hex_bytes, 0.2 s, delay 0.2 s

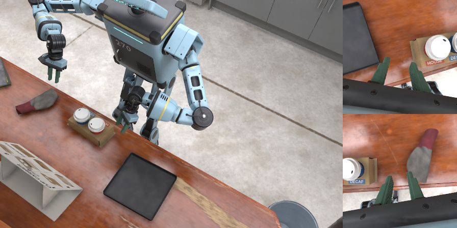R -469 1471 1257, -15 92 -35, -91 0 40, 30. L -109 1492 1001, -34 92 -21, -52 0 85, 42. Base. Camera 1676, 7 80 59, 100 -9 0

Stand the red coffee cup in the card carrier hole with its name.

800800800800800800BAD77862E74E8708076E7B9A800800800
